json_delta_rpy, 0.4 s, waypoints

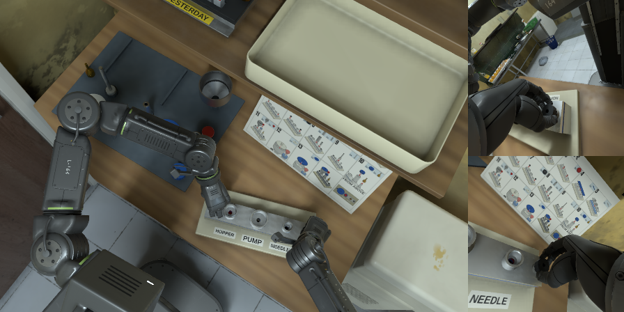R 491 -212 91, -1 0 -100, 100 3 -1, 18, tips 12 26 104, 21 58 106, 5 56 105, -8 35 48, -18 35 43. L 389 40 91, 1 1 -100, 48 88 1, 17, tips 14 -24 104, 20 -54 105, 5 -55 105, -8 -34 48, -18 -34 44. Base. Camera 182 -125 1251, 29 17 -94, 60 -80 5

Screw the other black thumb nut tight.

{"right": {"position": {"x": 2.7, "y": 1.2, "z": 1.0}, "rotation": {"roll": 0.2, "pitch": -0.7, "yaw": -42.3}, "grip": 0.04, "thumb": {"thumb_x": 2.8, "thumb_y": 19.2, "thumb_z": -7.5}, "index": {"index_x": -2.4, "index_y": -11.9, "index_z": -3.4}, "middle": {"middle_x": -0.6, "middle_y": -7.8, "middle_z": -2.9}, "ring": {"ring_x": -0.1, "ring_y": 0.0, "ring_z": 0.0}, "little": {"little_x": 0.2, "little_y": 0.4, "little_z": -0.3}}, "left": {"position": {"x": 1.2, "y": -0.9, "z": 0.8}, "rotation": {"roll": -0.8, "pitch": 0.5, "yaw": -42.2}, "grip": 0.04, "thumb": {"thumb_x": -3.0, "thumb_y": -19.9, "thumb_z": -7.0}, "index": {"index_x": -1.4, "index_y": 8.3, "index_z": -2.6}, "middle": {"middle_x": 0.2, "middle_y": 11.7, "middle_z": -4.5}, "ring": {"ring_x": 0.1, "ring_y": -1.3, "ring_z": -1.3}, "little": {"little_x": 0.4, "little_y": 0.0, "little_z": -0.1}}}
